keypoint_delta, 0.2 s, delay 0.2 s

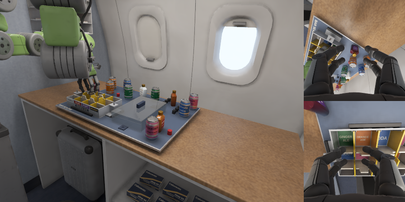R -333 338 934, 0 100 2, 85 1 -53, 39, tips 18 -28 147, 18 28 146, -18 27 146, -18 -27 146. L -437 214 1082, 18 98 1, -4 0 100, 49, tips 18 33 146, 18 -33 146, -18 -33 146, -18 33 146. Base. Camera 435, 2 38 93, 100 -5 0

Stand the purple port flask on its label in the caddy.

R500447499497499502504499497t500500500i500501500m500501500r500499500 L500500500500500504500500495t500500500i500500500m500500500r500500500 B500500500
